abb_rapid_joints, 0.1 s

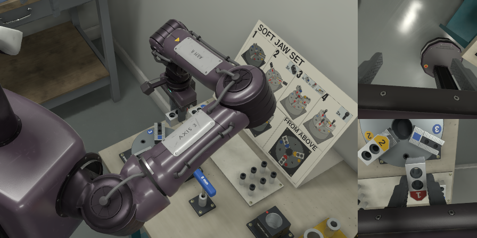R joints 114 26 -115 98 -73 18 8, 491 -105 1029, 1 0 -100, 46 89 0, 28. L joints -25 145 26 90 -78 48 120, 494 347 1214, 0 0 -100, 0 -100 0, 110. Torso joints 777. Base. Camera -191 -500 1973, 55 31 -78, 51 -86 1
T_ROB_R: MoveAbsJ [114.0,25.7,-115.1,98.4,-72.7,18.4,8.1], vmax, fine, tool0;
T_ROB_R: g_MoveTo 27.7;
T_ROB_L: MoveAbsJ [-24.5,145.3,26.3,89.5,-77.9,48.5,120.4], vmax, fine, tool0;
T_ROB_L: g_MoveTo 110.0;
Set_torso [777.1];
Set_base [0.0,0.0,0.0];

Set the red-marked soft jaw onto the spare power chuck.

T_ROB_R: MoveAbsJ [117.0,26.5,-114.9,111.2,-70.1,17.7,19.8], vmax, fine, tool0;
T_ROB_R: g_MoveTo 0.0;
T_ROB_L: MoveAbsJ [-24.7,145.2,26.3,89.6,-77.7,48.3,120.5], vmax, fine, tool0;
Set_torso [778.0];
